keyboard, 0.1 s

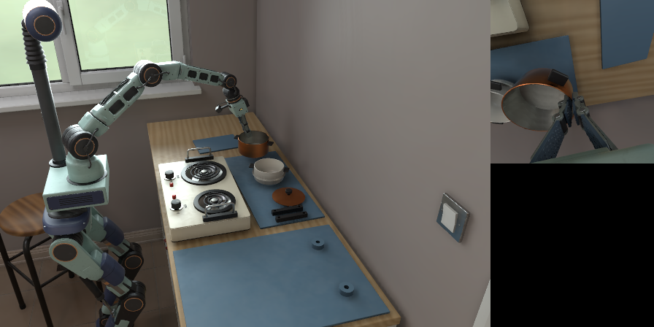R 9 875 1842, 32 94 13, -36 0 93, 4. Base. Camera 1009, 0 49 87, 100 0 0

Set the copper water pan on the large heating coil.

> a11 r13 s15 e4 x4
